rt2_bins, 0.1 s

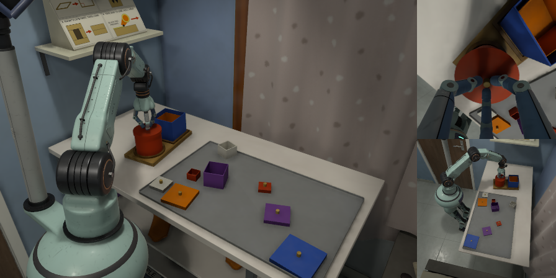R 507 349 150, 1 1 -100, 43 -90 0, 17, tips 0 -17 146, 14 8 146, -14 8 146. Base. Camera -376 -699 862, 68 53 -51, 61 -79 -2

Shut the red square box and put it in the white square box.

0 129 125 134 128 128 128 222 128 126 128 128 128 128 127 129 128 128 128 128
